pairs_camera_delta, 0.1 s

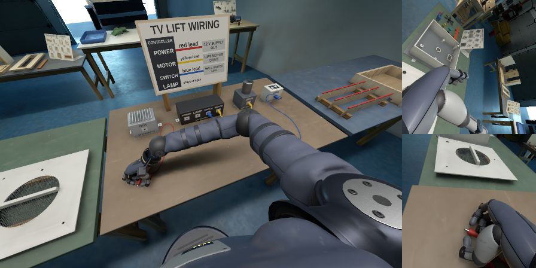R -255 211 564, -4 88 47, -99 -9 8, 12, tips 17 28 107, 17 67 108, 6 43 74, -10 40 66, -21 39 59. L -586 -38 142, -46 -60 66, 79 -61 0, 96, tips 15 12 123, 21 -106 124, 4 -106 125, -13 -107 122, -28 -104 102. Base. Head -22 49. Camera 563, 0 -65 -76

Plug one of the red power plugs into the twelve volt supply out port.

R: position x=+2 y=-11 z=+9 grip=+1 thumb thumb_x=+0 thumb_y=+0 thumb_z=+0 index index_x=+0 index_y=+0 index_z=+0 middle middle_x=+0 middle_y=+0 middle_z=+0 ring ring_x=+0 ring_y=+0 ring_z=+0 little little_x=+1 little_y=+0 little_z=+0 | L: position x=+0 y=+0 z=+0 | base forward=+0 left=+0 turn_left=+0.0
